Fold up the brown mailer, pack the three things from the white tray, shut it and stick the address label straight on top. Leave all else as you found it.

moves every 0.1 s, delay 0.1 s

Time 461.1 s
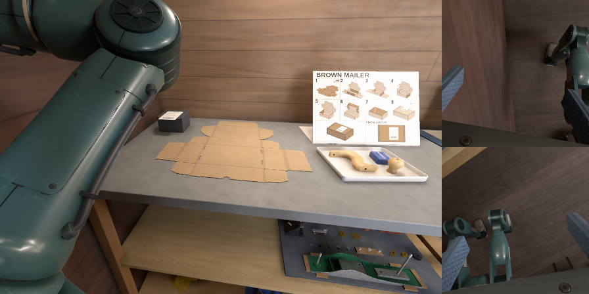C528 R612533275499600500590501456110e616499203 L405543303500600500590500455110e477501315 E526527

hold
R500498500 L500498500
R500493500e500493500 L500493500e500493500
R500486500e500485500 L500486500e500485500
R500479500e500479500 L500480500e500479500
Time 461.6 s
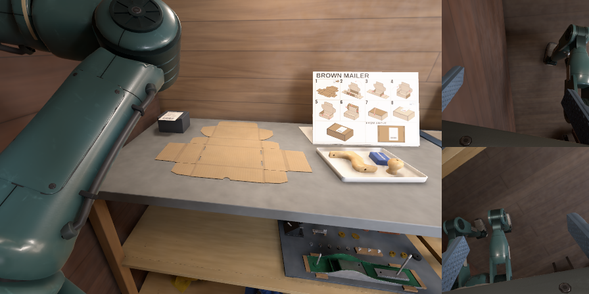C528 R612533275499600500590501456110e615500203 L405542303500600500590500456110e477502315 E526527

R500475500e499477501 L500475500e500477499
R500473500e499477501 L500473500e500477499
R500475500e499478501 L500475500e500478500
R500478500e500479500 L500478500e500479500
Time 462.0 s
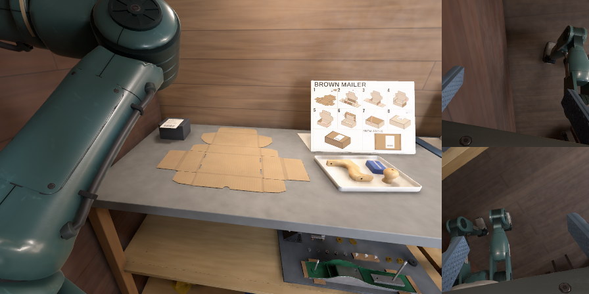C528 R612531275499600500590501456110e615500204 L405541303500600500590500455110e477501315 E526527

R500481500e500479500 L500480500e500479500
R500481500e500479500 L500480500e500479500
R500480500e500479500 L500480500e500479500
R500479500e501479500 L500480500e500479500
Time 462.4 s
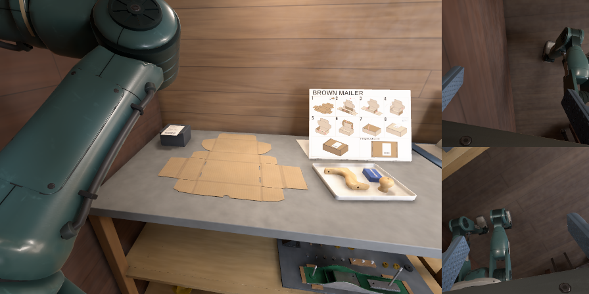C528 R612531275499600500590501456110e615500204 L405541303500600500590500455110e477501315 E526527

R500477500e500478500 L500478500e500478500
R500478500e500478500 L500478500e500478500
R500479500e500479500 L500478500e500479500
R500481500e501480500 L500480500e500480501
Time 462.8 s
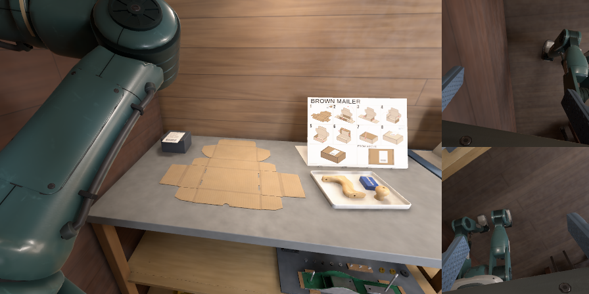C528 R612531275499600500590501456110e615500204 L405541303500600500590500455110e477501315 E526527

R500484500e502481499 L500484500e500481502
R500491500e501486498 L500491500e500486501
Re500494499
hold
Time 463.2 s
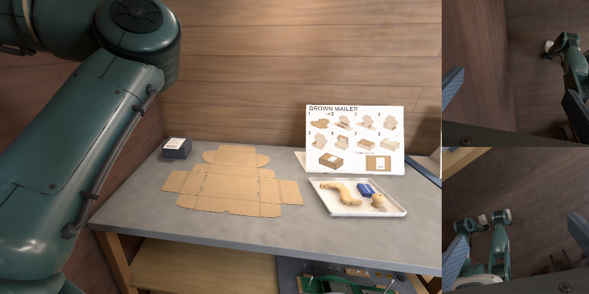C528 R612534275499600500590501456110e616499203 L405543303500600500590500455110e477501315 E526527

L500500500
hold
hold
R480520515500508509460e511515514 L505492509488504508460
R461541529499517519460e517524524 L509485519476509517460
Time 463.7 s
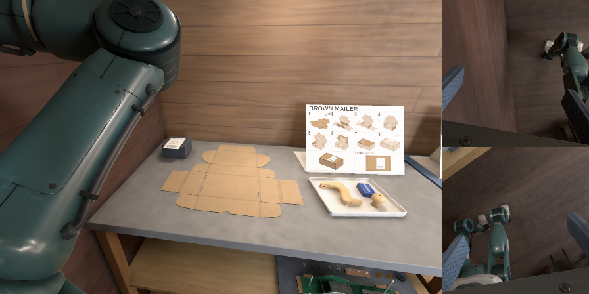C528 R612533275499600500590501456110e616499203 L405543303500600500590500455110e477501315 E526527

R451552534496524525460e514522526 L514483528470511522460
R447546531494527527460e508515522 L513484529471511522460
R444536525492529527460e505513520 L511486529471512522460
R448529523490530526460e505513517 L510488531472512522460
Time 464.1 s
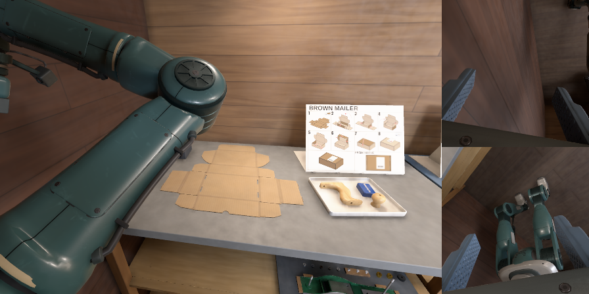C528 R594551287469595500569522431079e620507213 L409537312472590466582504443082e491519318 E526527

R453523522488530525460e504512515 L511491535472512523460
R457518521486530525460e506516513 L510492537472512523460
R461512520485530524460e507520511 L510495538473513522460
R465508519483530523460e506517509 L511496539474514522460
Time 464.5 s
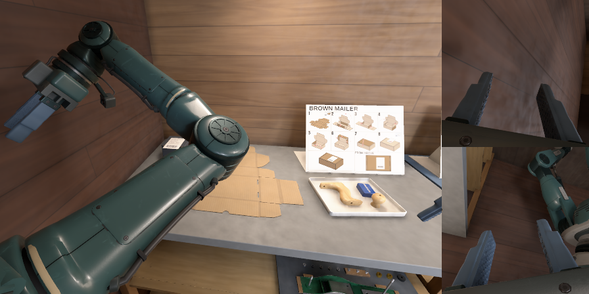C528 R574561296439579505525525406043e622512220 L414532326439555443570502428046e499539318 E526527

R471504520482529523466e503512508 L512497541474515523463e500554496
R475501521480529522500 L513497544474516523500e491564497
R479500522479528522500 L515496546474516523500e485562496
R482498522479528521500 L519493547474516523500e488548493
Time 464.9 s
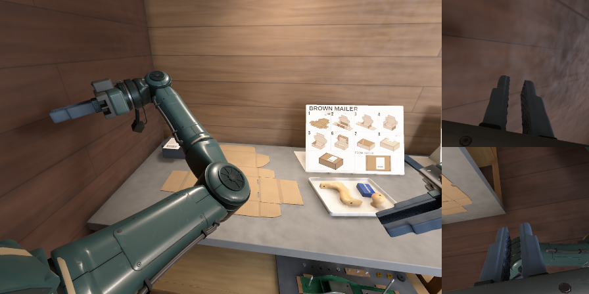C528 R562563304421559516480500402007e624517224 L419531344416510446554493416010e499560317 E526527

R488498522479527521500 L525493548475516523500e494536489
R492497523478527521500 L532494550476517523500
R496496525478526522500 L537496552476518524500
R499495525478526522500 L540499552476518524500
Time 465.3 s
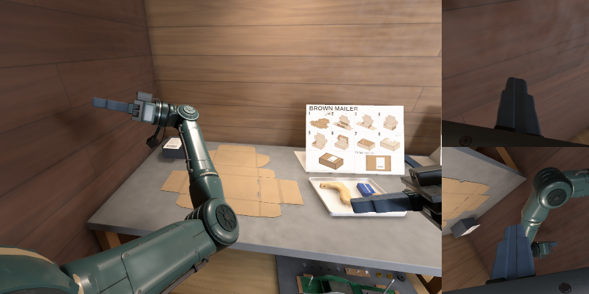C528 R556562314415542533451461423000e624520226 L429528364411465471538476411000e495577313 E526527

R503496525477525522500 L543502551476518524500
R507496524477525522500 L546504550476518525500
R510497524478525522500 L550507549477518525500
R513497524478525522500e500499500 L552509547478517526500
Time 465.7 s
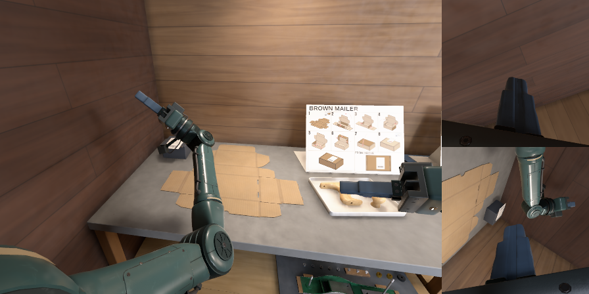C528 R557560324419529552448424461000e624522228 L447529385427432510528457414000e493588308 E526527

R516496524479525523500e499498501 L554512544478517527500
R521495525482525522500 L554515541479517527500
R530491529493527515500 L551517536481515527500
R540484534505529507500 L548517532482514526500
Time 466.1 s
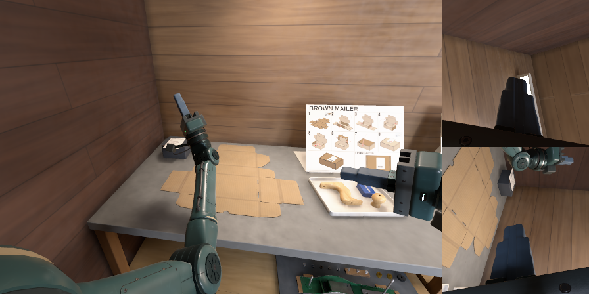C528 R564559334433524570470405503000e624522228 L470534403462420548528441424000e487596305 E526527

R539484534505527509500 L546520529482514527500
R530487531498523518500 L545522528482514529500
R520490529493519526500 L539523526482513531500
R515493528491517531500 L533522523483512531500
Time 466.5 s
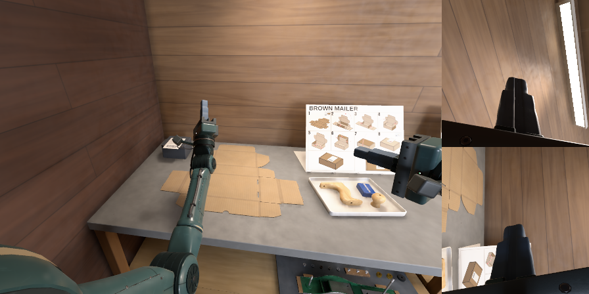C528 R578553347460514591490401511000e627536229 L490543416505429571538436433000e475602306 E526527

R516498527490517532500 L525520518483511531500
R518502525490518531500 L519518514484510531500
R518505522490518528500 L512515510484508530500
R517508518490518526500 L507514506484507527500
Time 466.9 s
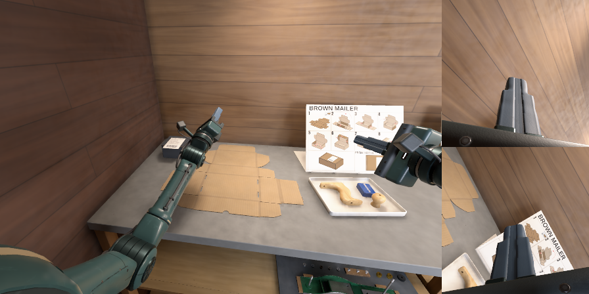C528 R585552359478514597536409522000e625548237 L503553424542459581556442441000e449598315 E526527

R517510515490518524500 L505515502482507525500e439436524
R517515513490519525500 L506523497479507525500e455434520
R517520511488521526500 L508532492476506526500e473441516
R516526508486523526500 L510542486474506527500e489453513
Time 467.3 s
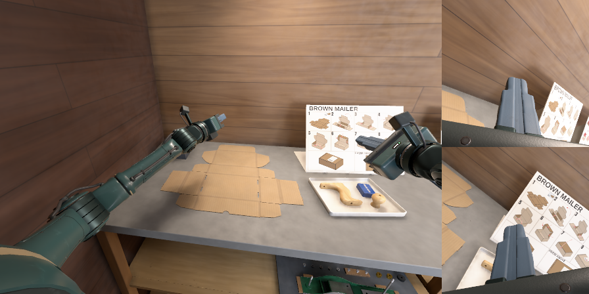C528 R592557365497524597571433519000e621556244 L506563425558499581571453448000e426576324 E526527

R513528504485523525500 L511546481473507527500
R509533498484524525500 L508547476474508528500
R506535493483524524500 L505544473475509528500
R502536487481524523500 L497537471476509529500
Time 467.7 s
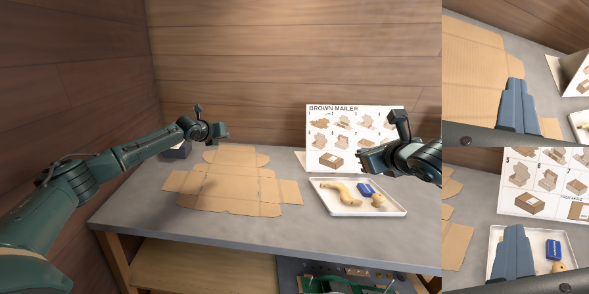C528 R598568367515546588594466501000e616560251 L509581418554550568584467457000e425561329 E526527

R498537482479524522500 L490529469478510530500
R491537477478524520500 L481518468479510531500
R486536472476523519500 L476508470480509529500
R481532466474522518500e486497515 L482501481487506519500
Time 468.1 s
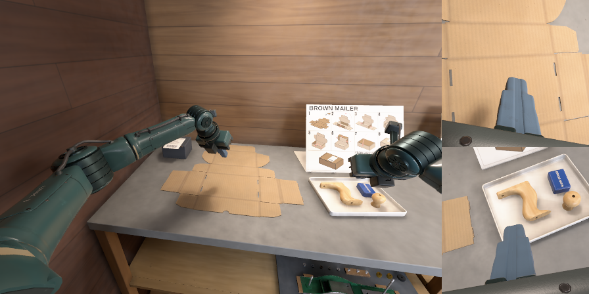C528 R597583360523574563596493473000e610562258 L505594406532586541587491452000e433555332 E526527

R480526464475521515500e488495513
R486515475483513509500e492496509
R494506490
hold
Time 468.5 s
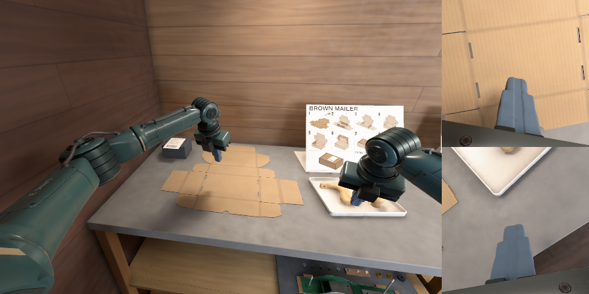C528 R590594347518593530586500448000e605561263 L500594401518594529585500448000e436552333 E526527

R500500500500500500500
hold
B501500501
B507498508
B519494522
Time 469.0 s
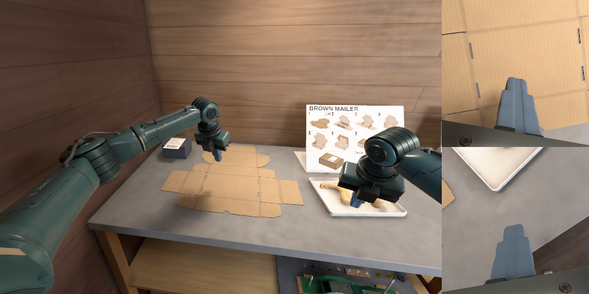C527 R589594347518594529585500448000e605561263 L500594402518594530585500448000e436552334 E526527

L500501501 B533489538
B546485552
B554483561
B560483568
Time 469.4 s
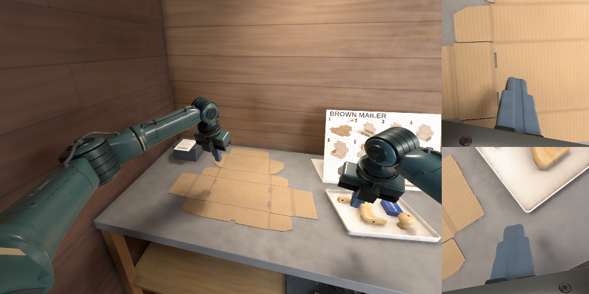C527 R589594347518594529585500448000e604561259 L500594402518594530585500448000e436552333 E526527

R500500501 B561483570
B559483567
B552484560
B543487549
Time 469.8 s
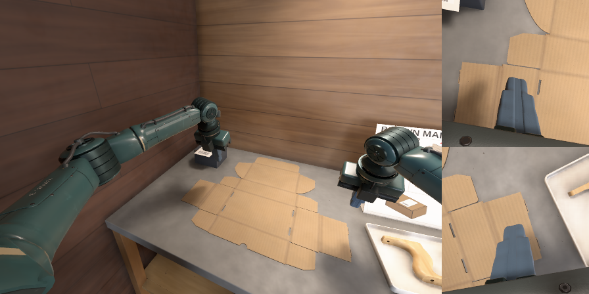C528 R589594347518594529585500448000e603561258 L500594401518594529585500448000e436552332 E526527

B531491536
B517495520
hold
hold
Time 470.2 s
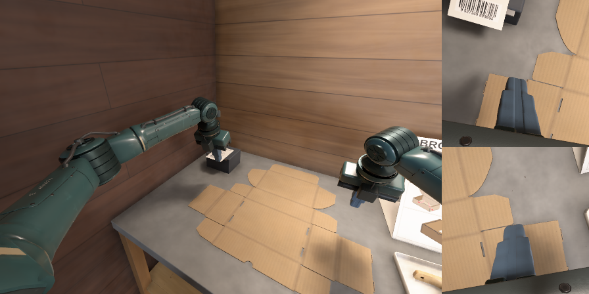C528 R589595347518594529585500448000e605561262 L500595401518594529585500448000e436552333 E526527

hold
hold
hold
hold
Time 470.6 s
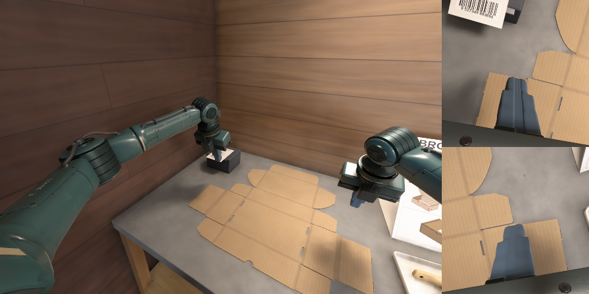C528 R590594347518594529585500448000e605561263 L500594401518594529585500448000e436552333 E526527

hold
E491505
E468519
E438537
E413552
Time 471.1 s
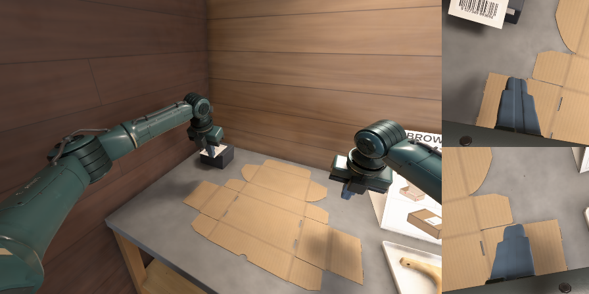C530 R582593352516594530588500453000e603560270 L489593401516594531588500453000e429551329 E523530

E408555
E425545
hold
hold
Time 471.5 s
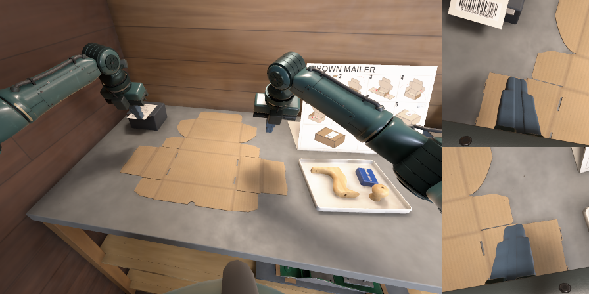C542 R534589374505594534599500487000e582556304 L430589388505594534599500487000e399547300 E503542

hold
hold
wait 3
R501506503 L503507503
R502513506 L505513505
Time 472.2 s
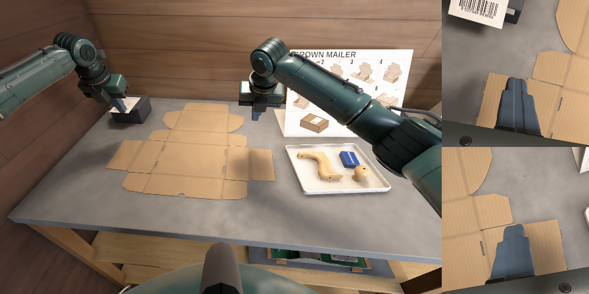C543 R527588376503594534600500491000e578555308 L423588385503594534600500491000e396546296 E500543

R503518507 L506518507
R503517507 L506517507
R503516507 L507517506
R503515507 L507516506
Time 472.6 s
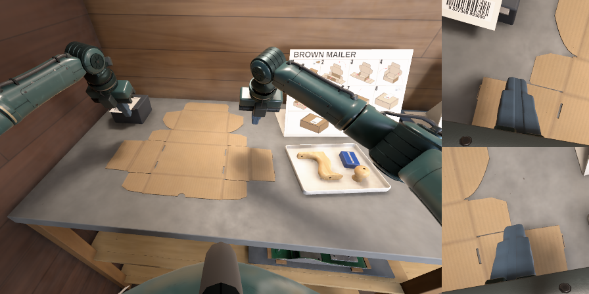C543 R529594379503594534600500491000e578558308 L425595388503594534600500491000e399549298 E500543

R503516507 L507516507
R502516507 L506517507500501500500
R502517507500501500500 L506517506
R502516506 L505517506
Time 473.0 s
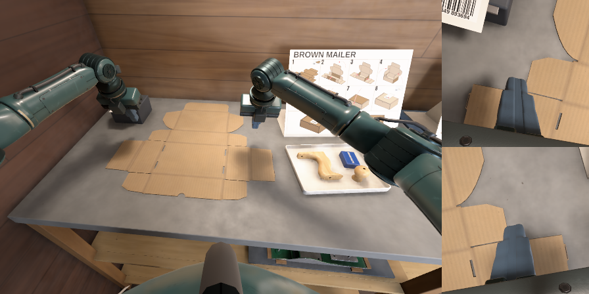C543 R530601382503594534600500491000e576560307 L428601390503594534600500491000e402552300 E500543

R503517505 L505517505
R503517505 L505518505
R501517504 L504518504500500500500
R500517503 L503518503
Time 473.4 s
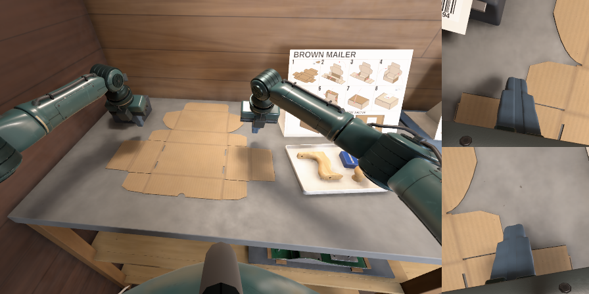C543 R531608384503594534600500490000e575563307 L430608393504594534600500490000e406555302 E500543

R500518501 L501518501
R500518500 L501518501
R500518500 L499520500
R500519500 L500520500
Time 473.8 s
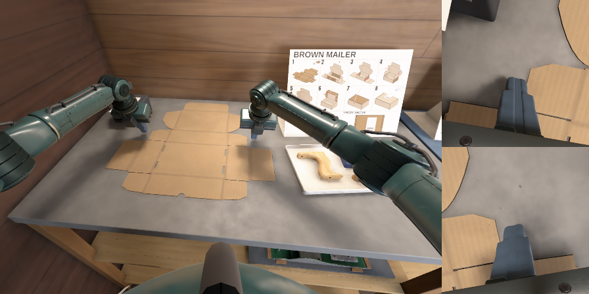C543 R531615385503594534600500490000e574566306 L431616393504594534600500490000e409558302 E500543

R501513500 L500512500
L500505500
L500505500499500500500
hold
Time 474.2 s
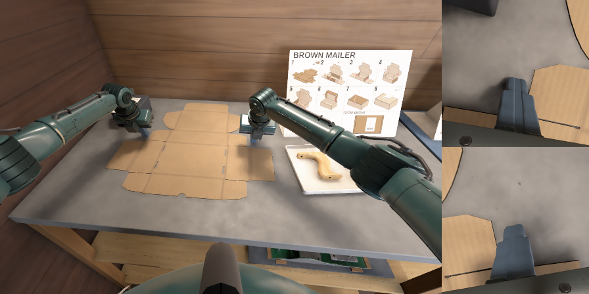C543 R531619385503594535600500490000e573568306 L431620394504594535600500490000e410560303 E500543

hold
R493503501 L506503501
R487501502 L510501502
R486500503 L511500502
R492499502 L506499501
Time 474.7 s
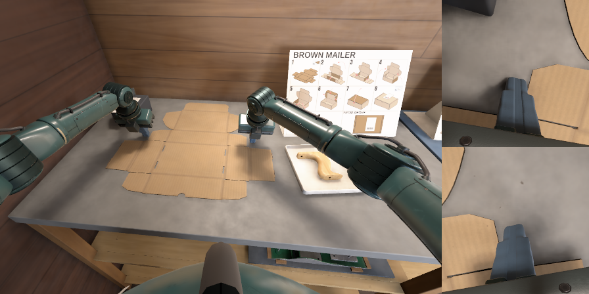C543 R529619385504594534600499490000e571567307 L432620394503594534600500490000e411560303 E500543

R497495501 L503495500
R497490500e502493502 L503490500e497492501
R496485500 L504485500
R494483500 L506482500
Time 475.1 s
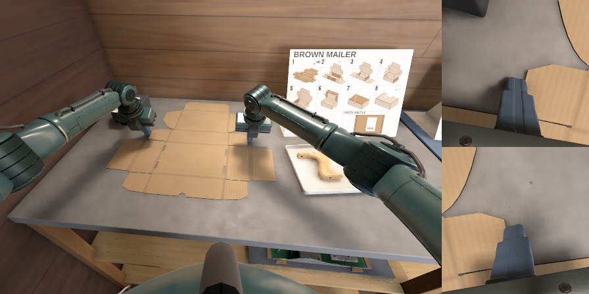C543 R528617385504594534600499490000e570566307 L433618394503594534600500490000e411559303 E500543

R492483501 L508483500
R491485501 L508486500
R500498499 L499499500
R510512499 L489512501
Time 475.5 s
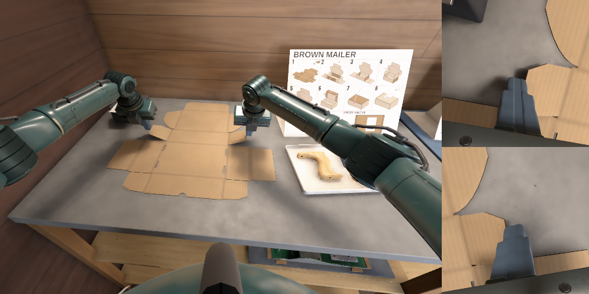C543 R526611386504594534600499490000e569563308 L435612394503594534600500491000e410556304 E500543

R512521499 L488522501
R506521500 L494521501
R498513500 L502514500
R493504500500500501500 L506504499500500499500
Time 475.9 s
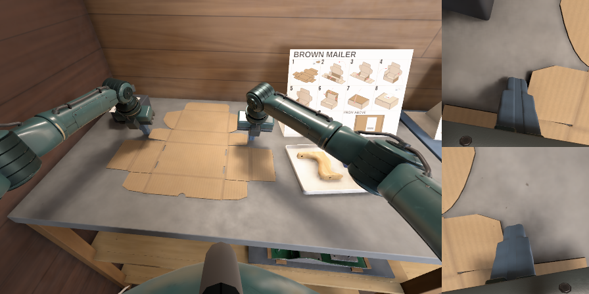C543 R529618385503594534600500490000e571566306 L432619394504594534600500490000e411559303 E500543

R492496501501500508500 L508495499499500493500
R493492501502500515500 L507492499499500486500
R491489501502500517500 L510489499499500482500
R487487501502499515500 L513488499499501484500
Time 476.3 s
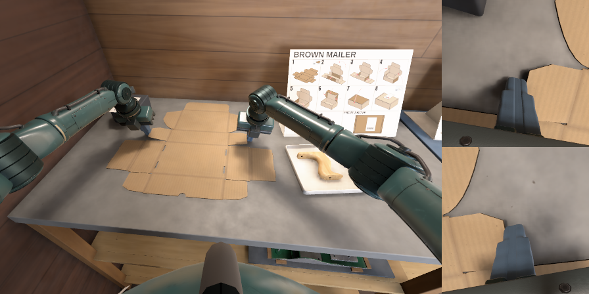C543 R527618386494593535599510490000e573568305 L434618394512594533599490491000e410559303 E500543

R482484501501499510500 L518485499499501490500
R476482501 L524484498
R471485501e484489508 L529486498
R471491502 L528491499
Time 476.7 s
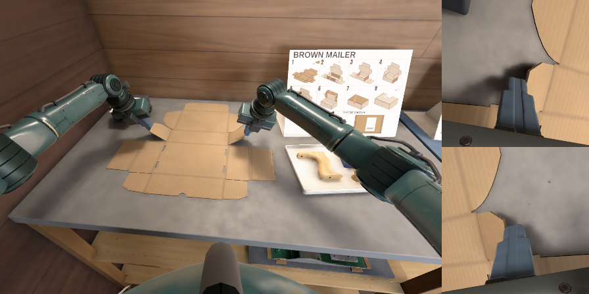C543 R522610386481591537597524490000e575568306 L439611394525591532597476491000e409559303 E500543

R475492503 L525492499
R475495502 L525495498
R475502502 L525502498e507499503
R474508502 L525508498
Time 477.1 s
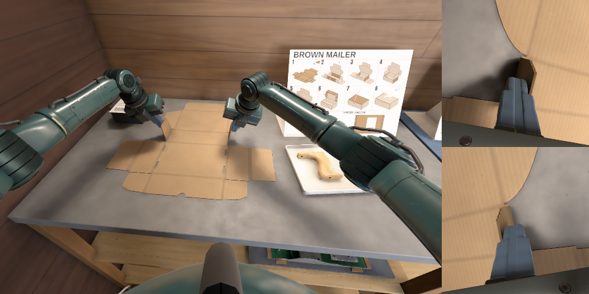C543 R511608387481591536597524491000e566564308 L450608392526591532597476491000e411558304 E500543

R477515502 L523515498
R480519502 L520520498
R484521501500500499500 L516521499500500501500
R487519501500500498500 L513519499500500502500
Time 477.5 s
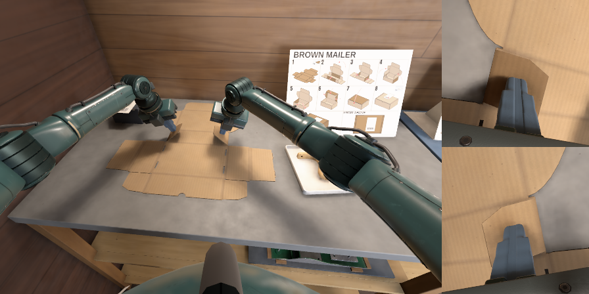C543 R501613388481591536597524491000e557565308 L460614391526591532596476490000e416560305 E500543

R492511501 L508512499
R496504500
hold
hold
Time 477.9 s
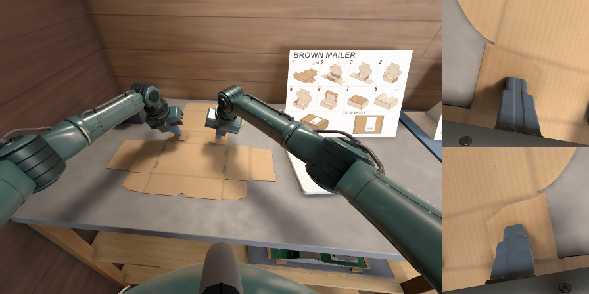C543 R498617389483591537597522491000e552565308 L462618391524591532597478490000e418562305 E500543

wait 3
R498499499 L502499499499500500500
R498482494496499499500 L501482494496501502500
R499464486492499497500 L499464486493501504500
R502459472490499496500 L492458473492501506500
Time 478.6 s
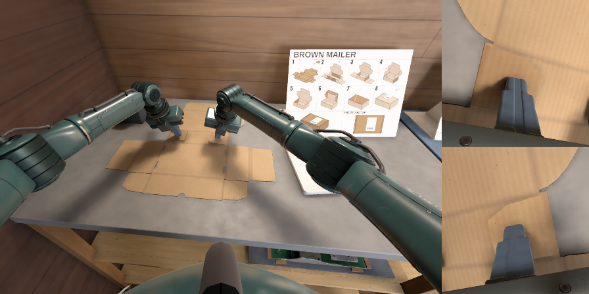C543 R498615387483592535597521491000e552564308 L463616390523593530597479490000e418561305 E500543

R507470459490499495500e522492503 L486469461491501507500e472482492
R515486452490499495500 L476485456491501507500
R523496450490499495500 L469497455491501507500
R528505450489499495500 L463505456491501507500
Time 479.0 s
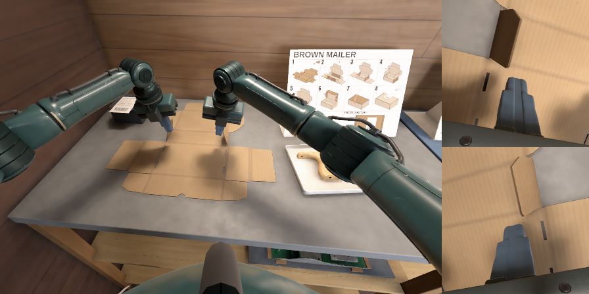C543 R500602373489597522599514490000e560561310 L457603376515597519599487491000e408554303 E500543

R530508451489499494500 L462508458491501507500
R531510452489499494500 L461509458490501507500
R531509452490499495500e534506490 L461510458491501506500
R531510452492500496500e539501488 L461511459493501505500
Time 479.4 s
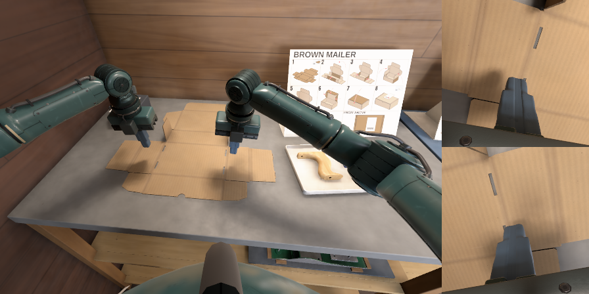C543 R512604352496600508599505490000e573567306 L442605359505600507599496491000e395554294 E500543

R530512455495500497500e541498486 L463513461
R524524463e534502485 L470523469498500502500
R517534474e525510484 L479533479
R509534487e513512488 L490533490
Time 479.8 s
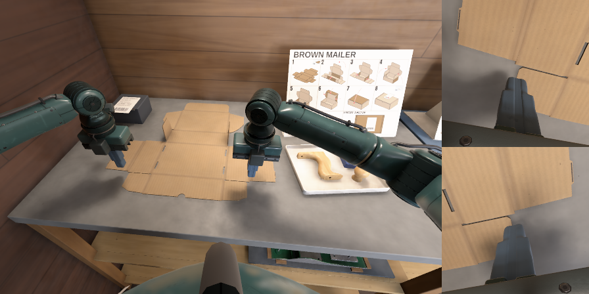C543 R523610335500600501600500491000e588567301 L428611343500600501600500490000e383555282 E500543

R503525495 L496525497
R501513499 L500513500
L500505500
R500505500499500500500
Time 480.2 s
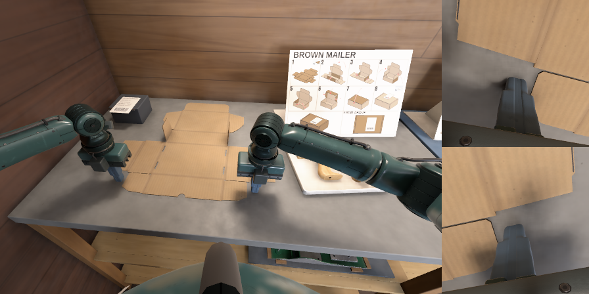C543 R525620332500600501600500490000e591571298 L425621341500600501600500490000e381558279 E500543

hold
hold
R494503500 L506502499
R490501501 L511501499
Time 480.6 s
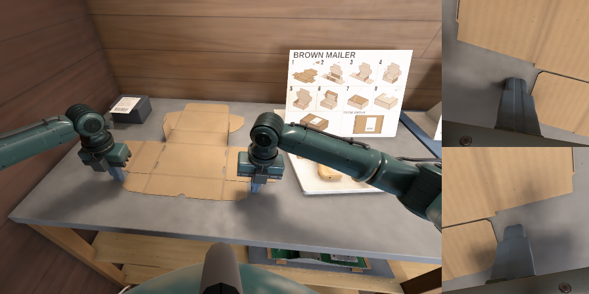C543 R525620332500600500600500491000e591571298 L425621341500600501600500490000e381558279 E500543

R489500501 L511500499
R494499500 L506499500
R498495500 L503495500
R498490500 L502490500
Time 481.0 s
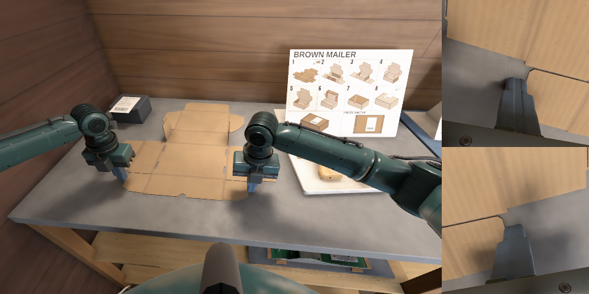C543 R523620331501600500600499490000e589571299 L428621340500600500600500490000e382558280 E500543

R496485500 L504485499
R494483500 L506483499e500491503
R492483501 L508483500
R492486501 L507487500
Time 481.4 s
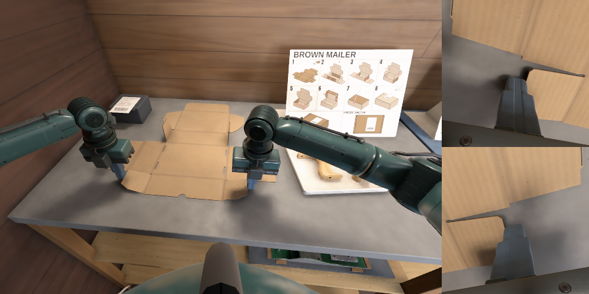C543 R522615331501600500600499490000e588569300 L429616340499600500600501490000e382556281 E500543

R501499500 L499499500
R511512499 L490512501
R512521499 L488521501
R506521499 L494521501
